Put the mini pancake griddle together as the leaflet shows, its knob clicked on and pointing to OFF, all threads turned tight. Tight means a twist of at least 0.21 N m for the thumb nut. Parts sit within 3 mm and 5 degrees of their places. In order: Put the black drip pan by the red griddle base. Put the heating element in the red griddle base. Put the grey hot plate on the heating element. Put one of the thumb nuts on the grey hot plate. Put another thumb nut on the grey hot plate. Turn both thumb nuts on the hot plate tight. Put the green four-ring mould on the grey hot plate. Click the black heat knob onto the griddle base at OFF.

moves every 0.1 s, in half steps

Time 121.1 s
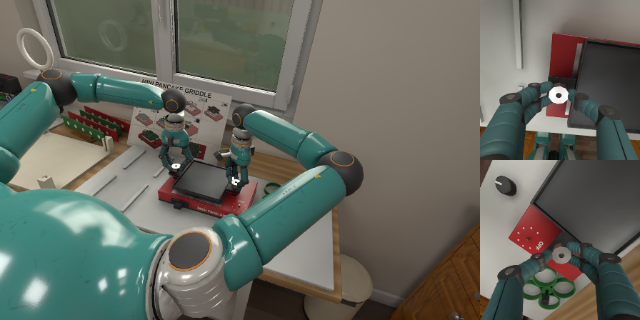C534 R512630412500600500464500593020t500481645i512518646m488519646e559571354 L461630427500600500595500468019t500518645i512482647m488483647e387567417

R500500500500618500500 L500500500500618500500i500512496
R500500502500618500500e496486499 L500500500500618500500
R500500502500618498500 L498500500500616500500
R500500502500618500500 L498500500500616500500t500483493i500514495m500513495
R500500502500618500500 L500500500500618500500t500485494i500513496m500511496e496506501
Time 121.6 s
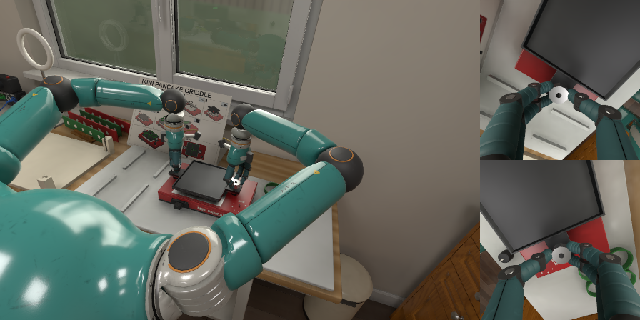C534 R511630412500600500568500573020t500481645i512518646m488519646e559569354 L461630427500600501514501401019t500518645i512482647m488483646e386572418

R502500502500618500500 L500500500500618500500
R502500502500616500500e496484497 L500500500498618500500
R502500502500618500500t500519492i500487495m500485495 L500500500498618500500
R502500500500614500500t500521491i500486495m500484494 L500500500500612500500
R502498500500612500500 L500500500500604500500
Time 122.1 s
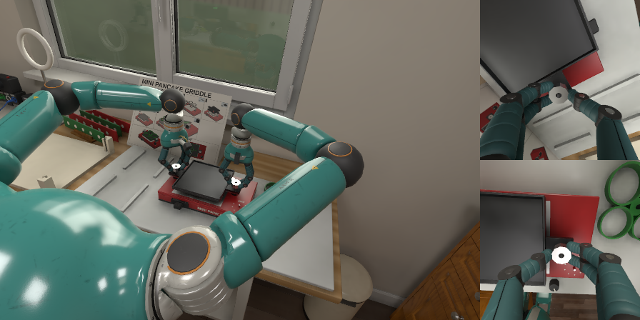C534 R511630413500600500599500484020t500481645i512518646m488519646e558566354 L460630427500600500425500434019t500518645i512482647m488483647e386575418

R502498500500584500500t500518492i500487495m500486495 L500500500500576500500
R500500500500540500500t500520492i500486495m500484495 L500500500500536500500t500484493i500513495m500512495
Rt500518492i500487495m500485495 Lt500485494m500512496
Rt500515495i500490497m500488497
Lm500511496
Rt500508497i500495498m500494498 Lt500492497i500506498m500506498
Rt500500499i500499500m500499500 Lt500501500i500501500m500501500
Rt500499500i500501500m500501500 Lt500501500i500499500m500499500
Rt500498500i500502500m500502500 Lt500502500i500497500m500497500
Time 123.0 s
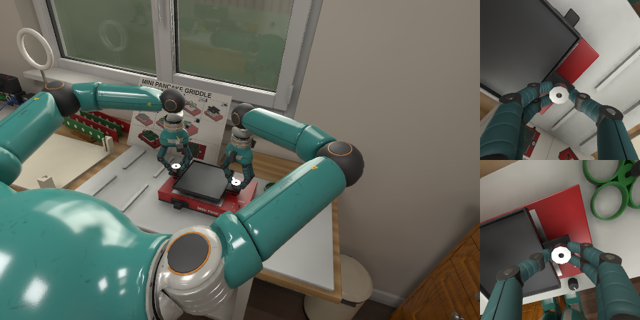C534 R511630413500600500585500448024t500479646i512519646m488520647e557566354 L460630427500600500407500463022t500520646i512481647m488481647e386576419

R500500500t500498500i500503500m500503500 Lt500503500i500496500m500496500
Lt500503500i500496500m500496500
Lm500497500
Rt500498500i500501500
Ri500501500
Ri500501500m500501500 L500500500
R500500500500476500500i500501500e498494500 L500500500500478500500
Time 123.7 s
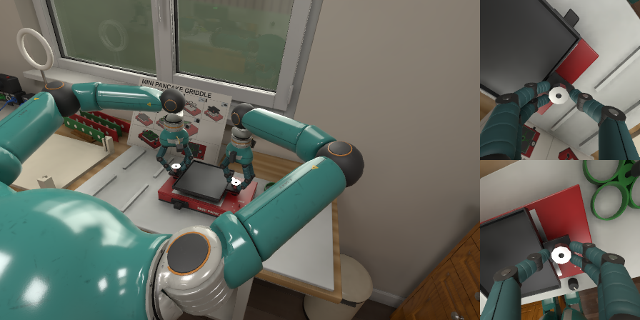C534 R511630413500600500586500450030t500476646i512523646m488523647e557566354 L460630427500600500408500462030t500524646i512477647m488477647e386576419

R500500498500432500500 L500500500500440500500i500498500
R500500498500400500500 L500500498500410500500e498486498
R500500498500388500500e504512501 L502500498500392500500t500501500i500499500
R500498498500384500500 L502498498500384500500i500501500
R500498498500382500500 L504496501500384500500
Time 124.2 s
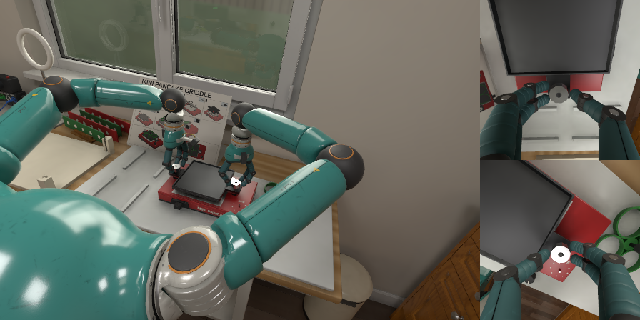C534 R511630412500600500590500543030t500476645i512523646m488524647e558568354 L461630427500600500475500403031t500524646i512476647m488477647e386572418

R500504498500382500500e502510502 L502504500500384500500
R502500500500382500500 L502500500500382500500
R502500498500384500500 L500500500500382500500
R500500498500384500500e502504498 L502500500500382500500
R502500500500382500500 L502498500500382500500
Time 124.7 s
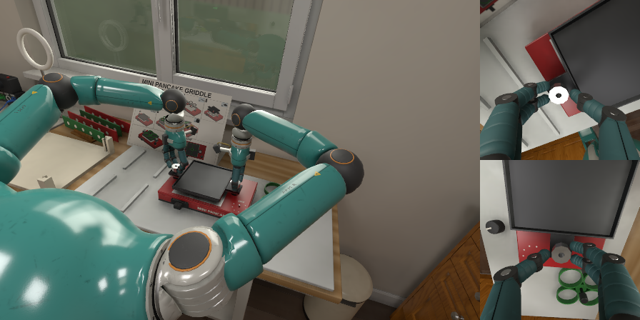C534 R511630412500600500513500599030t500476645i512523646m488524647e559570354 L461630427500600500568500427030t500524645i512477647m488477647e386570417

R502498500500382500500 L502500502500384500500e503480494
R502500500500382500500 L501500504500382500500
R502500502500384500500 L502500502500384500500
R502502502498382500500 L498502500500384502500
R502500502500382500500e500508502 L500500502500382500500
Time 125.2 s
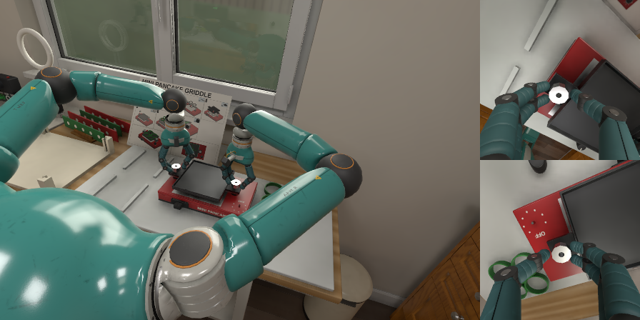C534 R512630413500600499411500545030t500476645i512523646m488524647e559573354 L461630427500600500592500539031t500524646i512477647m488477647e387566416

R500500502500384500500 L500500502500382500500e505478493
R500500502500382500500 L498500502500382500500
R500500502500382500500 L498498502500382500500
R500500502500384500500e502504502 L498500500500384500500
R498500502500384500500 L498500500500384500500
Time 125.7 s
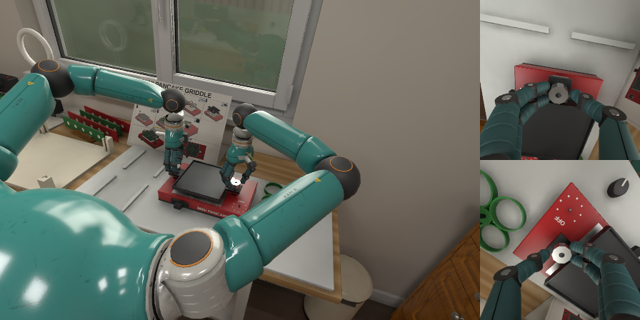C534 R512630413500600500420500440030t500476645i512523646m488524647e560575355 L461630428500600500505500600031t500524646i512477647m488477647e388560414

R498500502500384500500 L498500500500384500500
R498500500500382500500e500506502 L498500500500384500500e506474489
R498500500500382500500 L498500498500382500500
R498500500500384500500 L498498498500386500500
R498502500500390500500e500504502 L500500500498396500500
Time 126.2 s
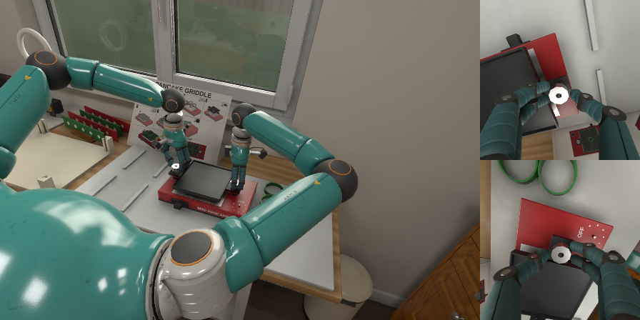C534 R511630413500600500517500401030t500476645i512523646m488524647e559578356 L460630427500600501414500551031t500524646i512477647m488477647e389554412

R500500500500416500500 L500500500498424500500
R500498500500460500500 L500500500500466500500
hold
hold
L498500500500500500500
R500502500500500500500
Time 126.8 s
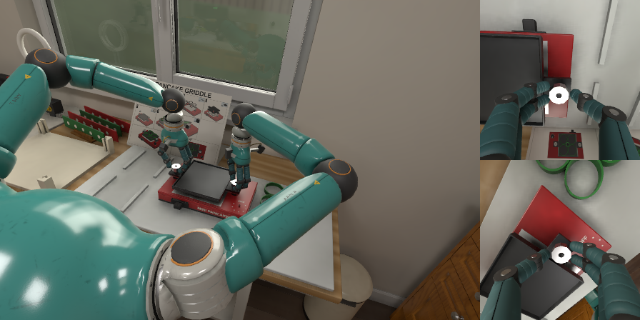C534 R511630413500600500544500410030t500476645i512523646m488524647e559578356 L460630427500600500404500529031t500524646i512477647m488477647e389553411

hold
R500500500t500505500i500495500m500495500 Lt500495500i500505500m500505500
hold
Rt500505500m500495500 Lt500495500i500506500m500505500
Rt500501500i500501500m500494500 Lt500495500i500501500
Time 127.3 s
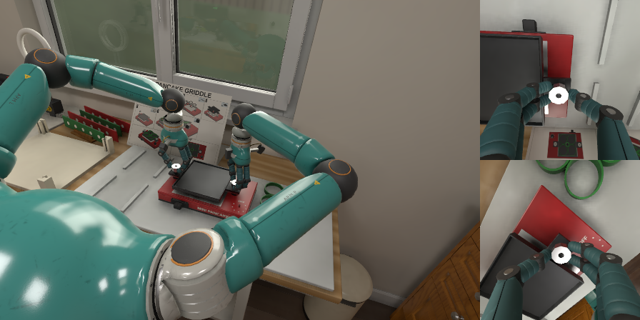C534 R511630413500600500544500410023t500480646i512520647m488519647e559578356 L460630427501600500404500529023t500520646i512480647m488480647e389553411

Rt500504499i500497499m500497499 L500500502t500496499i500504499m500504499
Rt500512496i500490497m500491497 Lt500488495i500510496m500510496
Rt500516494i500487496m500489496 Lt500481491i500517494m500516494
Rm500489496 Lt500480490i500518493m500517493
R502500500500524500500t500515494i500487496m500488496 L500500500500522500500t500480491m500517494
R502500500500568500500 L502498500500560500500
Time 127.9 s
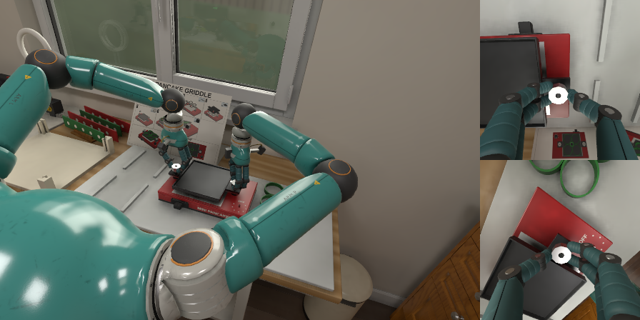C534 R511630413500600500537500407020t500481645i512519646m488518647e559578356 L460630427500600500406500535019t500517645i512481646m488482646e389553411

R502500500500600500500 L502498502500590500500
R502500500500612500500e500488498 L502500502500606500500e495514507
R502500500500616500500 L502500500500616500500
R502500498500616500500 L502500500500618500500
R502500498500618500500e500492498 L502500500500618500500
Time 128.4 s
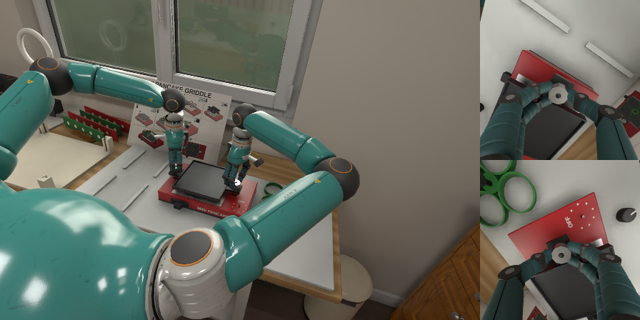C534 R512630413500600500431500428020t500481645i512519646m488518647e560576355 L461630428500600500489500599019t500517645i512481646m488482646e388559414

R502500498500618500500 L502500498500618500500
R502500498500618500500 L502498498500616500500
R500500498500618500500e496490497 L502500498500616500500
R500500498500618498500t500516493m500487495 L502500498500618498500e495510503
R500500498500618500500t500517493i500486495 L500500498500618498500
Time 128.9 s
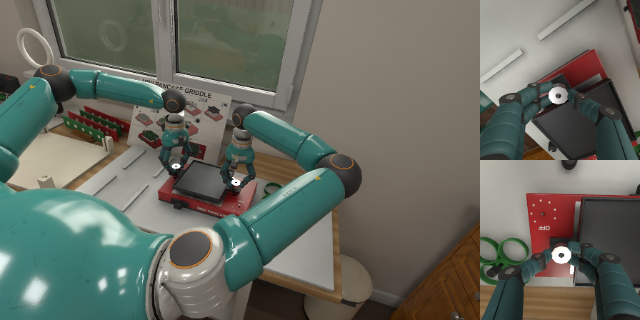C534 R512630413500600500405500530020t500482645i512519646m488518647e559573354 L461630428501600500584500554019t500518645i512482646m488482646e387564415

R500500498500616500500 L500500498500618500500
R500500498500618500500m500487495e498488498 L500500498500618500500
R498500500500616500500t500518493i500485495m500486495 L500500498500616500500
R498500500500618500500t500520491i500483494m500484494 L498500498500618500500
R498500500500618500500t500521491e498490498 L498500498500618500500
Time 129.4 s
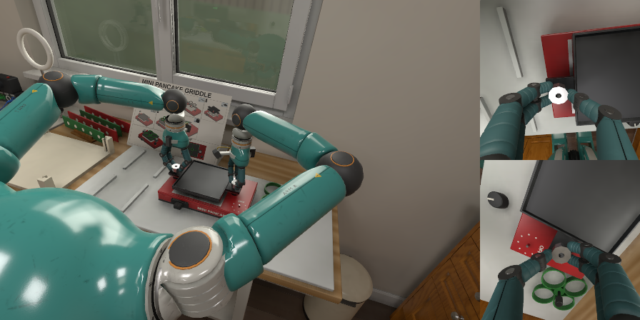C534 R512631412500600500485500599019t500482645i512519646m488517646e559572354 L461630427500600500586500448019t500518645i512482646m488482646e387569417

R498500500500618500500 L498500498500618498500e495510505
R500498500500618500500 L498500498500618498500
R500500502500618500500 L498500500500618500500
R500500502500616500500 L498500500500616500500
R500498502500618500500e496484497 L498500500500618500500
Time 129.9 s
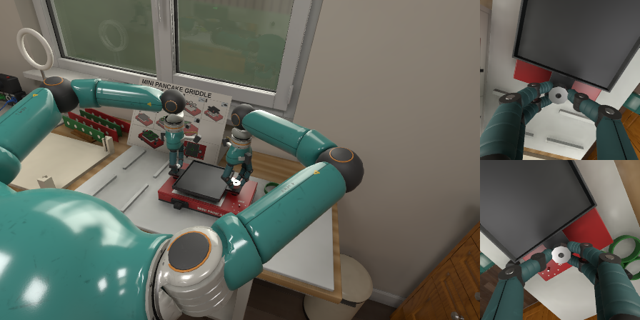C534 R511631412500600500582500558019t500482645i512519646m488517646e559569354 L461630427500600501492501400019t500518645i512482646m488482646e386573418

R500500502500618500500 L498500502500618500500
R500500502500618500500 L498500502500618500500e498508502
R500500502500614500500 L500500502500612500500
R502500502500612500500 L500500502500604500500
R502498502500584500500 L500500502500576500500
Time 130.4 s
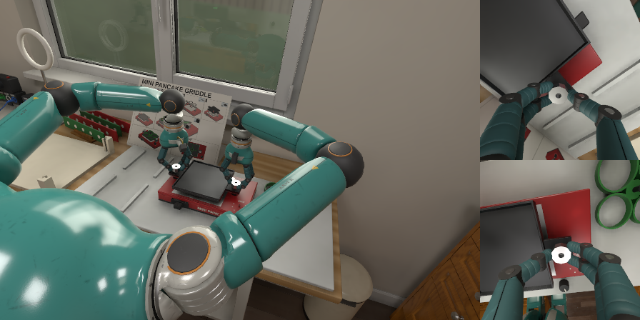C534 R511631413500600500590500457019t500482645i512519646m488517646e558566354 L460630427501600501410501456019t500518645i512482646m488482646e385576419

R502498500500540500500 L500500500500534500500
L500500500500508502500
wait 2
Rt500511496i500491497m500492497 Lt500490496i500509497m500508497
Rt500501500i500499500m500499500 Lt500500499i500501500m500501500
Rt500499500i500502500m500502500 Lt500501500i500499500m500499500
R500500500t500498500i500503500m500503500 L500500500t500502500i500497500m500497500
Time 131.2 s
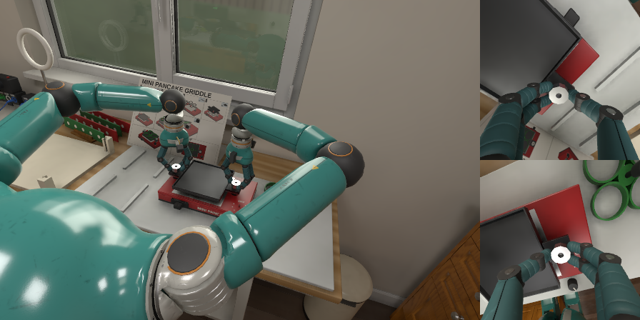C534 R511630413500600500586500448022t500479646i512520647m488518647e558566354 L460630427500600501407500463022t500520645i512480647m488481647e386576419

Rt500497500i500504500m500504500 Lt500503500i500496500m500496500
hold
Rt500498499
Rm500502500 Li500498500
hold
Rt500499500 Li500498500
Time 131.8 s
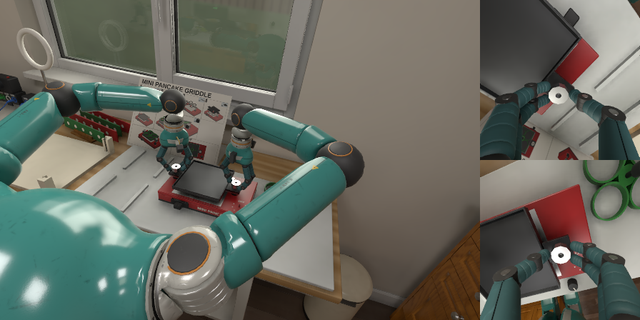C534 R511631413500600500586500448030t500476645i512523647m488523647e558566354 L460630427500600501407500463028t500523645i512477646m488477647e386576419

R500500500500484500500 L500500500500478500500i500498500
R500500500500454500500e498498502 L500500498500442500500i500497500
R500500500500424500500 L502500498500410500500e496488497
R498500498500400500500 L502500500500392500500
R500500498500388500500 L502498500500386500500t500501500i500501500
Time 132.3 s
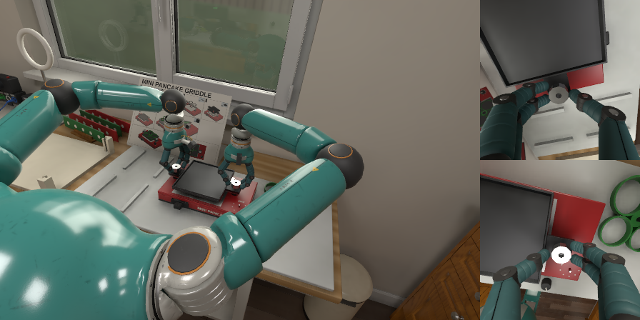C534 R511631413500600500599500510031t500476645i512523647m488523647e558567354 L460630427500600500454500411029t500523645i512475646m488477647e386574418

R502500498500384500500e502506500 L502500498500384500500m500499500e501484496
R502500498500384500500 L502500500500382500500t500501500
R500500498500382500500 L502498500500382500500t500501500
R500502498500382500500 L502502500500384500500
R502500500500384500500e502504498 L502500500502384500500
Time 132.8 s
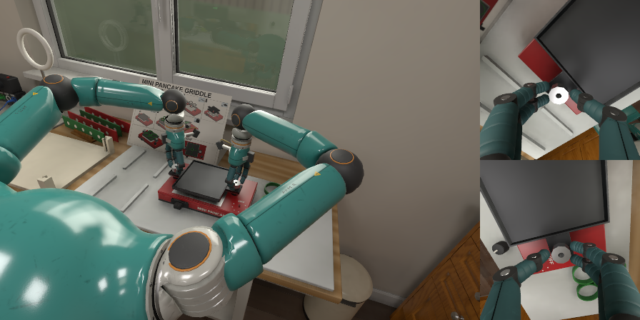C534 R511631412500600500535500594031t500476645i512523647m488523647e559570354 L461630427500600500560500420030t500524645i512476646m488477647e386571418

R502500500500384500500 L502500500500382500500e505480495
R502498500500384500500 L502500502500384500500
R502500500500382500500 L502500502500384500500t500503501
R502502500500382500500 L500502502500384500500
R502500500500384500500e500506502 L498502502500382500500
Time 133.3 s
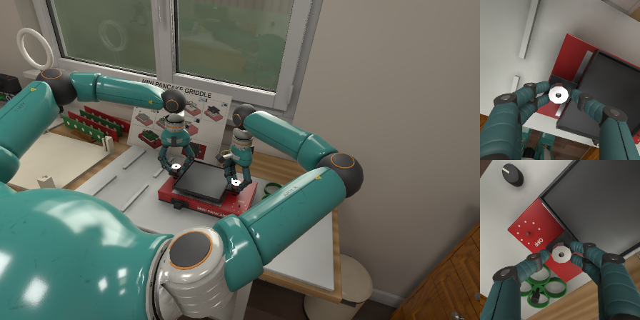C534 R512631412500600500432500573031t500476645i512523647m488523647e560573354 L461630427501600500598499517031t500524645i512476646m488477647e387567416

R500500502500382500500 L500502502500382502500
R500500502500382500500 L500500502500382502500e503478492
R502500502500384500500 L500500502500382500500
R502500502500384500500 L498500502500384500500
R500502502500382500500e501508504 L496502499500384500500
